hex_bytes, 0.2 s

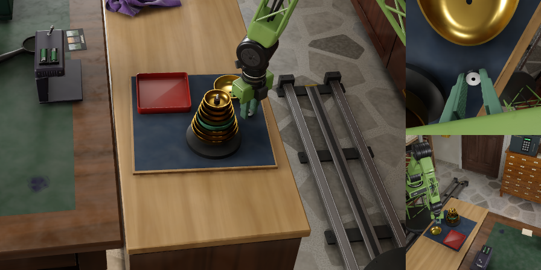R 193 1317 1359, 0 100 0, 78 0 63, 24. Camera 1332, 4 72 70, 100 -5 0

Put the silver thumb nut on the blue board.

800800800800800800AD5
